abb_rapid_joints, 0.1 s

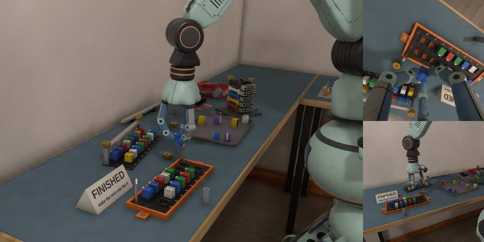R joints -40 28 108 -9 38 -43, 350 303 107, 1 0 -100, 1 100 0, 17, tips 0 -16 146, 14 8 146, -15 8 146. Torso joints 275. Base. Camera -42 1105 465, 41 -85 -34, -89 -45 5
MoveAbsJ [-39.7,27.7,108.3,-8.9,38.0,-43.2], vmax, fine, tool0;
g_MoveTo 17.3;
Set_thumb [0.0,-16.2,146.2];
Set_index [14.3,8.1,146.4];
Set_middle [-15.1,8.5,146.2];
Set_torso [274.8];
Set_base [0.0,0.0,0.0];

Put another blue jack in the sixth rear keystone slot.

MoveAbsJ [-42.0,32.0,106.0,-8.9,36.1,-41.8], vmax, fine, tool0;
g_MoveTo 2.4;
Set_thumb [0.0,-9.6,143.2];
Set_index [4.4,2.6,141.6];
Set_middle [-5.8,3.4,141.5];
